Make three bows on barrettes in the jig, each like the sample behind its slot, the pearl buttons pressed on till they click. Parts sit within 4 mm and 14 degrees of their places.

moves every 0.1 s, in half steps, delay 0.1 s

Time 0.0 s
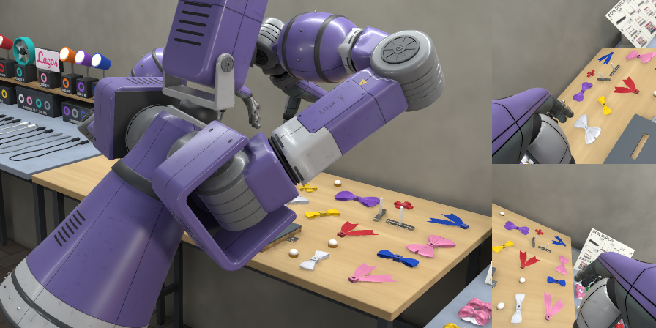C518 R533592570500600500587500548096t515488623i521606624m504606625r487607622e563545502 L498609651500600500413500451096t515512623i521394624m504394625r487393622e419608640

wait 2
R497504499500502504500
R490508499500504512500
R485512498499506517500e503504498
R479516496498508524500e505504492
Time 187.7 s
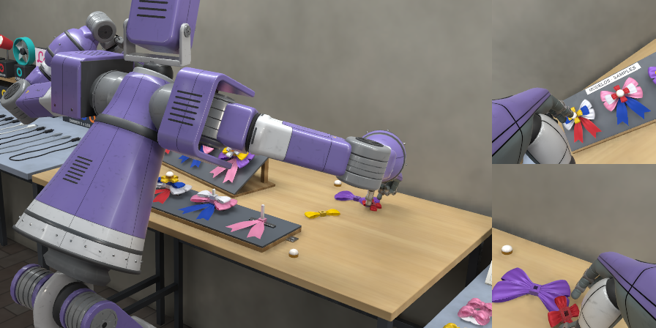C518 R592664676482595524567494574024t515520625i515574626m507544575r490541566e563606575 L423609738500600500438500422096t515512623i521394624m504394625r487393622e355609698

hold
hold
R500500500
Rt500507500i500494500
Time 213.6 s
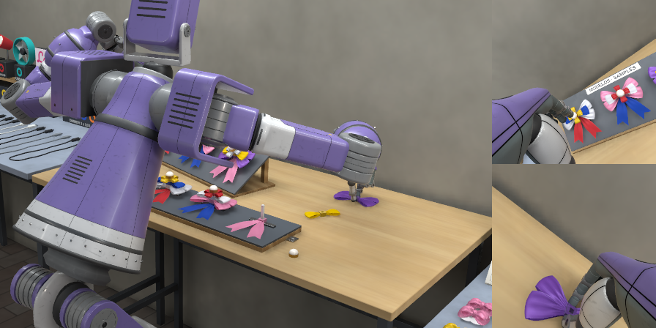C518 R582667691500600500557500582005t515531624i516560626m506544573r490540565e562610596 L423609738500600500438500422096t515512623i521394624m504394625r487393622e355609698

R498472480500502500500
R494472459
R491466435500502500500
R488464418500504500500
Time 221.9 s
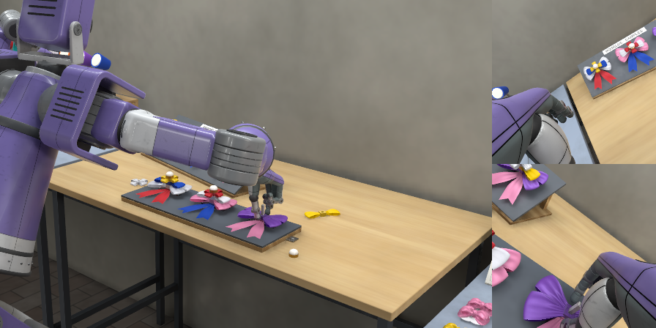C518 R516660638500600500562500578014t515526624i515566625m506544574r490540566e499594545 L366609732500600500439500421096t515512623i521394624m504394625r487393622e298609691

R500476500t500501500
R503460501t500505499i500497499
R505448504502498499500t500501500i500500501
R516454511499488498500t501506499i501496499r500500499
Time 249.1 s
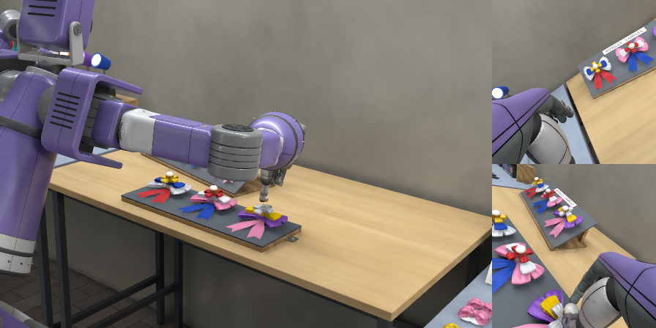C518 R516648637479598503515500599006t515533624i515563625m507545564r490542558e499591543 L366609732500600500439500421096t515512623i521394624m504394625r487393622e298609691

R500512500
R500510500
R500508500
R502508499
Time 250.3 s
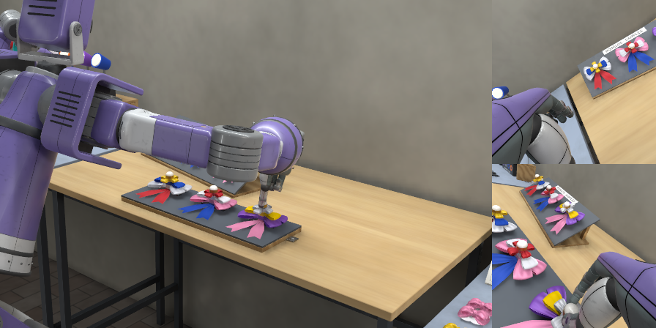C518 R516651637479598503515500599006t515533624i515563625m507545564r490542558e499592543 L366609732500600500439500421096t515512623i521394624m504394625r487393622e298609691

Rt500499500i500501500
Rt500498500i500502500
Rt500497500i500502500
Rt500496500i500504500
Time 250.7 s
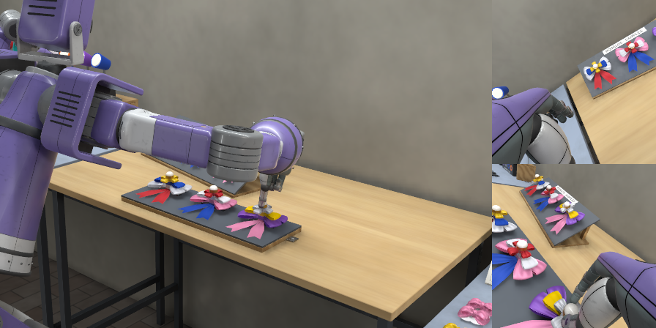C518 R516651637479598503515500599009t515531624i515565625m507545564r490542558e499592543 L366609732500600500439500421096t515512623i521394624m504394625r487393622e298609691

Rt500495500i500502500m500499503r500499503
Ri500502500m500499505r500499505
Rt500497500m500500506r500498506
R500498500i500501500r500499505
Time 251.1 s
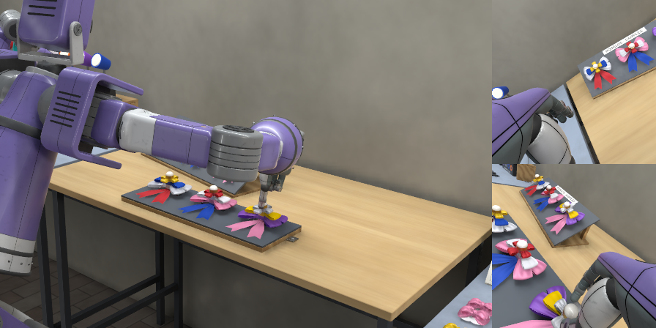C518 R516651637479598503515500599015t515526624i515568625m507544568r490541561e499592543 L366609732500600500439500421096t515512623i521394624m504394625r487393622e298609691

R500490500m499501503
R500482500499500498500t501503500i500498500m499499504r500500502
R500484500497500488500t501505500i500495500
R499492503497500476500t500505500
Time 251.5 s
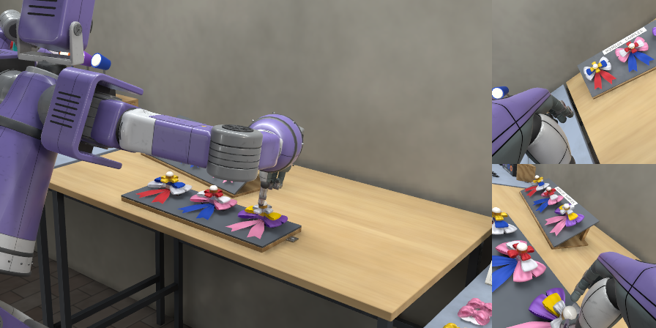C518 R516649637481598503515500599014t515526624i515568625m506544573r490540566e498591543 L366609732500600500439500421096t515512623i521394624m504394625r487393622e298609691

R497498502497500472500t500504500i500495500
R497500502496500474500t500504500i500495500
R498500501498500485500i500495500
R500502500t500504500i501495500
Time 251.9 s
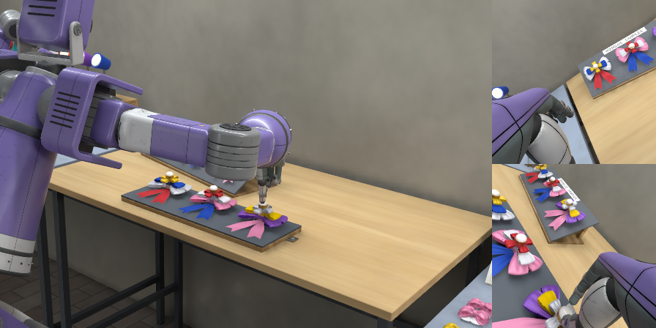C518 R516648637500600500515500599005t515532624i516561626m506543574r490540566e498591541 L366609732500600500439500421096t515512623i521394624m504394625r487393622e298609691

R500508500t499504500i500495500
R500516500t499504500i500496500
R499522498t500504499i500495499
R499524498t501506498i501493498m500500499r500500499
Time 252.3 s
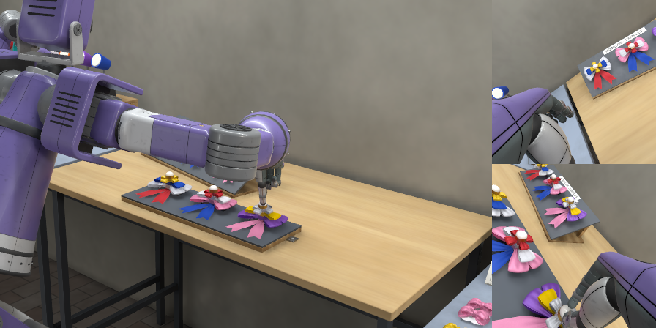C518 R516650638500600501515499599000t515536624i516557626m506543574r490540566e498591542 L366609732500600500439500421096t515512623i521394624m504394625r487393622e298609691

R498530497m500500498r500500498
R497534495i501494498m500500497r500500497
R495532496
R497530495r500501498
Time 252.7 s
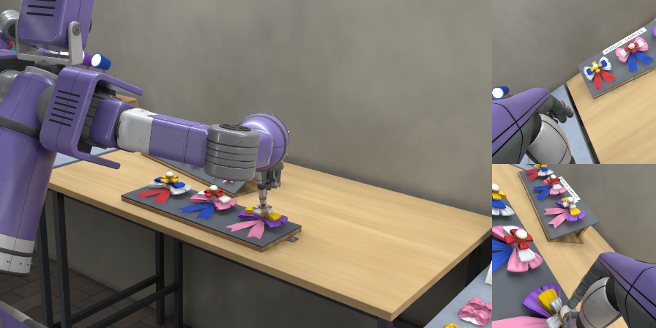C518 R516651638501600502515498599000t514535624i516556625m506543572r490540564e498591541 L365609732500600500439500421096t515512623i521394624m504394625r487393622e298609691

R498518497
R501504497t501505499i501496499
R502496499t500502500i500499500r500499501
R500492500t500499500i500501500
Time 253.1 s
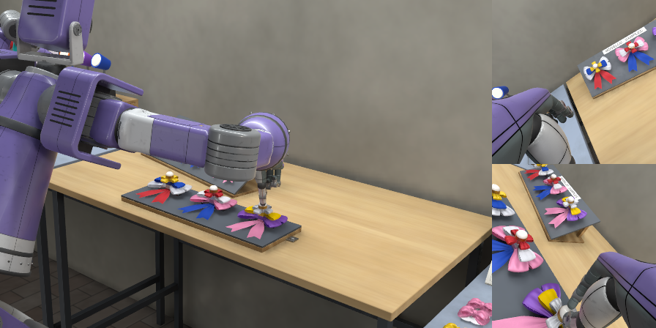C518 R516650638500600500515500599000t515535624i516556625m506543571r490541562e498591542 L366609732500600500439500421096t515512623i521394624m504394625r487393622e298609691

R500488500t500498500i500501500
R500488500t500497500i500503500
Rt500495500i499507500m500500501r500500501
Rt500497500m500500502r500500502
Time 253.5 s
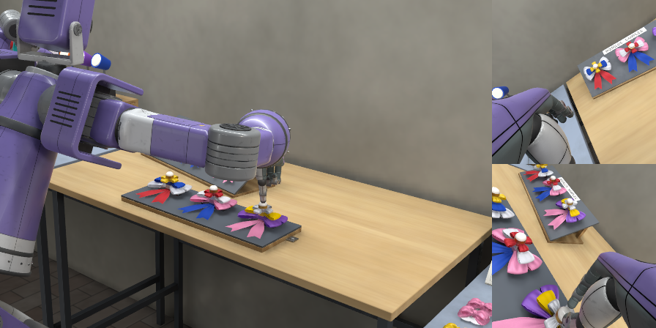C518 R516648637500600500515500599003t515533624i516558625m506543571r490540563e498591541 L366609732500600500439500421096t515512623i521394624m504394625r487393622e298609691

hold
Rm500500502r500500502
R500498500499500498500t500497500i499504500
R500490500t500491500i499509500
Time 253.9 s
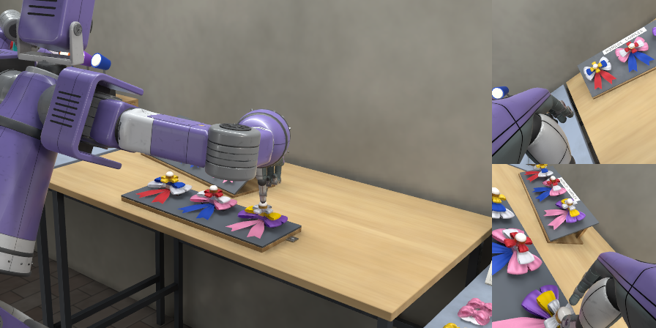C518 R516648637500600500515500599007t515531624i516562625m506543574r490540565e498591541 L366609732500600500439500421096t515512623i521394624m504394625r487393622e298609691

R501478497t500486500i499514500
R509466483t501483500i500517500
R518458468t500486500i500514500
R528444450t500491500i500509500
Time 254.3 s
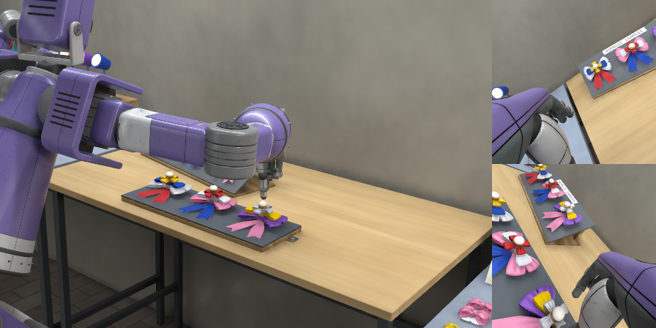C518 R518641634501600500515500599033t515513624i515580625m506543574r490540566e496589539 L366609732500600500439500421096t515512623i521394624m504394625r487393622e298609691

R535436437
R538430431
R539428430
R535436437
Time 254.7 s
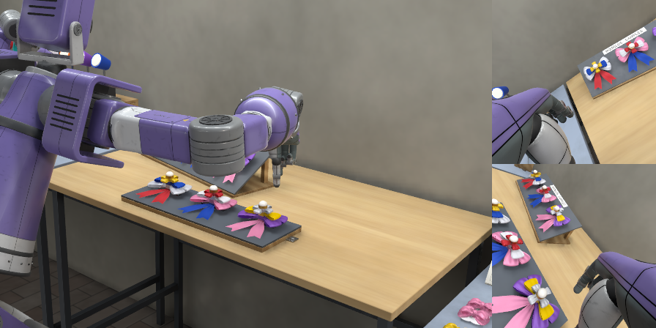C518 R525629622501600500515500599039t515509624i515584625m506543574r490540566e491585532 L366609732500600500439500421096t515512623i521394624m504394625r487393622e298609691

R527448449
R522462463
R513478478
R505492490
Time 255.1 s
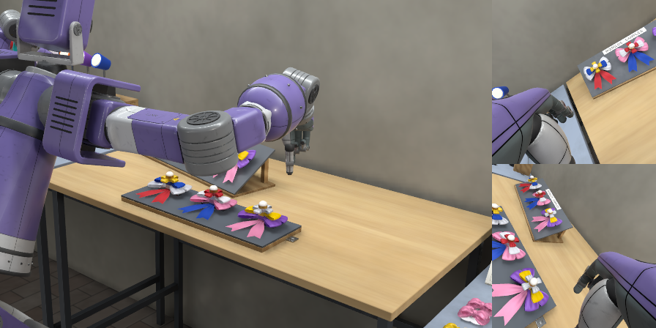C518 R530618612500600500515500599040t515509624i515584625m506543574r490540566e487583528 L366609732500600500439500421096t515512623i521394624m504394625r487393622e298609691

hold
R500500500
hold
hold
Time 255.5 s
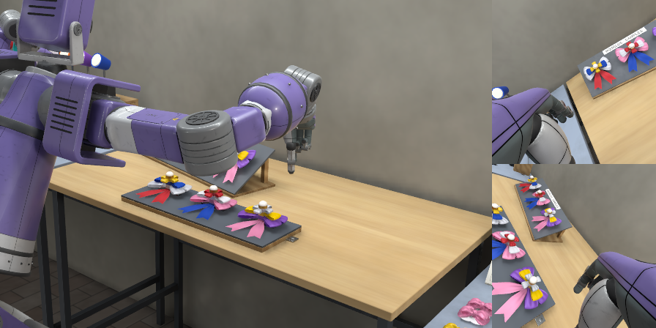C518 R531618611500600500515500599040t515509624i515584625m506543574r490540566e487583528 L366609732500600500439500421096t515512623i521394624m504394625r487393622e298609691

hold
hold
hold
hold
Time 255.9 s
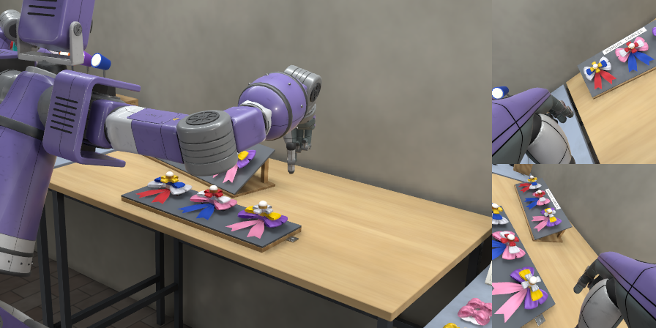C518 R531618611500600500515500599040t515509624i515584625m506543574r490540566e487583528 L366609732500600500439500421096t515512623i521394624m504394625r487393622e298609691

done
